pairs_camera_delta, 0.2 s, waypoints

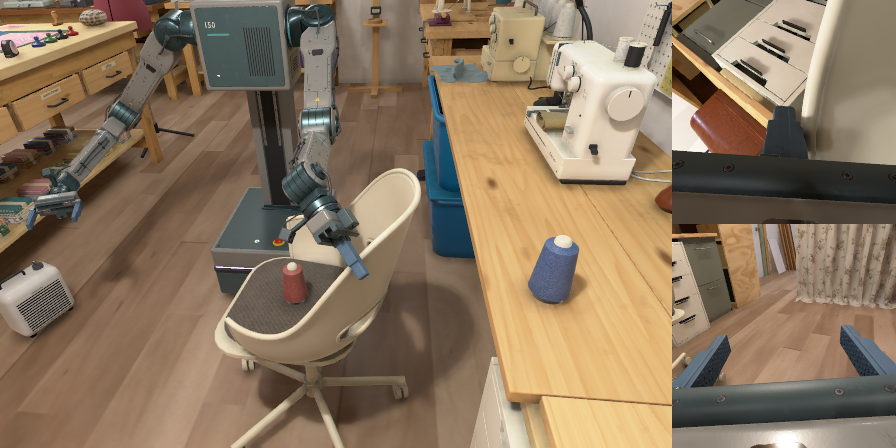R -841 -8 1292, 29 58 -76, -96 18 -23, 110. L 45 87 788, 51 79 -32, 41 10 91, 0. Camera 1275, -4 -83 -56

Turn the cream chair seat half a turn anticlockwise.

R: position x=+0 y=+0 z=+0 rotation rx=-0.1 ry=+0.0 rz=+0.1 | L: position x=+68 y=-35 z=+50 rotation rx=-0.8 ry=-15.4 rz=-10.3
